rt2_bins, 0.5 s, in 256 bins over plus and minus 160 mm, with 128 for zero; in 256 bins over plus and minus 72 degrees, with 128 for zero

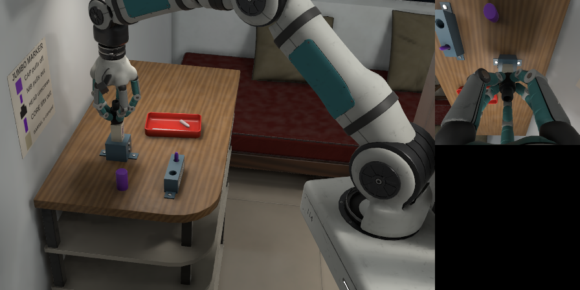R 495 -496 129, 0 0 -100, 34 -94 0, 24, tips 0 -20 147, 19 -5 147, 12 16 146, -12 17 147, -19 -6 147. Camera 522 640 813, -20 -80 -57, -98 21 5

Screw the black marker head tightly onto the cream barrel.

0 128 128 128 128 128 30 240 128 128 128 128 128 128 128 128 128 128 128 128 128 128 128
